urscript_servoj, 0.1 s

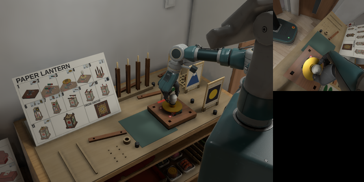R joints 36 80 -44 85 98 -75 -68, 430 -476 112, -14 -32 -94, 36 86 -35, 18, tips 15 24 124, 15 70 125, 7 44 65, -10 41 57, -21 40 53. Torso joints 698. Base. Camera 28 486 881, 43 -69 -58, -85 -53 0
servoj([0.6239, 1.3903, -0.7755, 1.4789, 1.7075, -1.3053, -1.1887])
rq_move(207)
set_thumb([0.015, 0.024, 0.124])
set_index([0.015, 0.070, 0.125])
set_middle([0.007, 0.044, 0.065])
set_ring([-0.010, 0.041, 0.057])
set_little([-0.021, 0.040, 0.053])
set_torso([0.698])
set_base([0.000, 0.000, 0.0000])

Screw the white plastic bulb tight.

servoj([0.5796, 1.4436, -0.7768, 1.5358, 1.6525, -1.1518, -0.6976])
rq_move(247)
set_thumb([0.017, 0.044, 0.119])
set_index([0.018, 0.049, 0.120])
set_middle([0.007, 0.044, 0.063])
set_little([-0.021, 0.041, 0.051])
